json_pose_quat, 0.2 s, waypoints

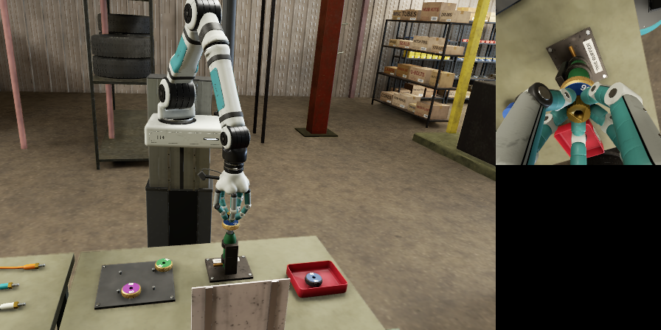R 472 201 204, 0 0 -100, -35 94 0, 22, tips 0 -18 147, 18 -6 146, 12 15 146, -11 15 147, -18 -5 147. Base. Camera 1567 128 786, -93 10 -35, 8 99 6
{"arm": {"position": [0.472, 0.201, 0.204], "rotation": [0.000, -0.178, 0.984, -0.001], "gripper": 0.022, "thumb": [0.000, -0.018, 0.147], "index": [0.018, -0.006, 0.146], "middle": [0.012, 0.015, 0.146], "ring": [-0.011, 0.015, 0.147], "little": [-0.018, -0.005, 0.147]}, "base": [0.000, 0.000, 0.000]}

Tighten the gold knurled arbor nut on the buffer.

{"arm": {"position": [0.472, 0.202, 0.205], "rotation": [0.000, 0.048, 0.999, -0.002], "gripper": 0.007, "thumb": [0.000, -0.007, 0.141], "index": [0.006, -0.001, 0.139], "middle": [0.003, 0.004, 0.139], "ring": [-0.002, 0.003, 0.139], "little": [-0.002, -0.001, 0.138]}, "base": [0.000, -0.001, -0.001]}
